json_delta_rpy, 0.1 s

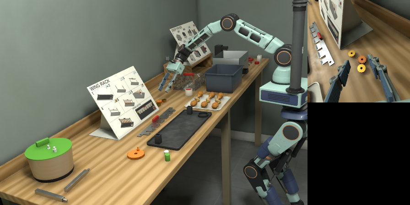R 656 319 88, 7 71 -70, 99 -11 -1, 52. Base. Camera -697 1756 714, 67 -66 -34, -72 -69 -9

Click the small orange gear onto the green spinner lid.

{"arm": {"position": {"x": 2.4, "y": -0.2, "z": -5.5}, "rotation": {"roll": -0.2, "pitch": -0.1, "yaw": 0.2}}}
